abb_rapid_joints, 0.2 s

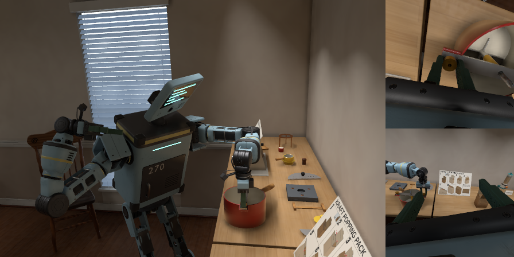R joints 60 63 50 140 -70 87 9, 254 -321 525, 81 58 -7, 57 -74 35, 110. L joints 111 27 -91 88 -88 90 -76, 527 122 149, 1 0 -100, -68 73 0, 27. Torso joints 466. Base. Camera 1354 -792 838, -76 60 -27, 63 77 -5
T_ROB_R: MoveAbsJ [59.7,63.0,49.8,140.2,-69.8,87.4,9.0], vmax, fine, tool0;
T_ROB_R: g_MoveTo 110.0;
T_ROB_L: MoveAbsJ [111.0,27.1,-91.1,88.4,-88.4,89.9,-76.0], vmax, fine, tool0;
T_ROB_L: g_MoveTo 26.8;
Set_torso [466.1];
Set_base [0.0,0.0,0.0];

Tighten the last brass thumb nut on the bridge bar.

T_ROB_R: MoveAbsJ [59.7,63.1,49.7,140.2,-69.8,87.3,9.0], vmax, fine, tool0;
T_ROB_L: MoveAbsJ [110.7,27.0,-90.6,88.1,-88.8,90.5,-101.1], vmax, fine, tool0;
T_ROB_L: g_MoveTo 16.8;
Set_base [0.1,0.0,0.0];
